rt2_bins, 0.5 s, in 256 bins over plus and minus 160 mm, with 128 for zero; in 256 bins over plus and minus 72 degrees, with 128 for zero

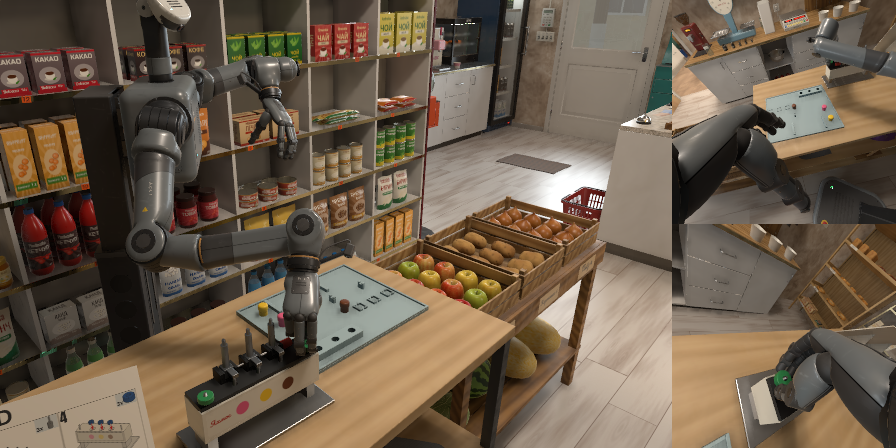R 356 -655 995, 0 -1 -100, -26 -96 1, 17, tips 12 30 122, 25 62 124, 6 65 124, -14 42 56. L 321 -36 1219, -37 -11 -92, -69 69 19, 96, tips 17 13 122, 29 -106 123, 6 -107 125, -18 -107 121. Base. Camera 262 -1512 1616, 16 90 -40, 99 -17 0

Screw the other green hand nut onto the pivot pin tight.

0 128 128 128 128 129 111 248 129 129 127 128 128 128 128 128 128 128 128 128 128 128 128 128 128 128 0 128 128 128 128 128 128 128 128 128 128 128 128 128 128 128
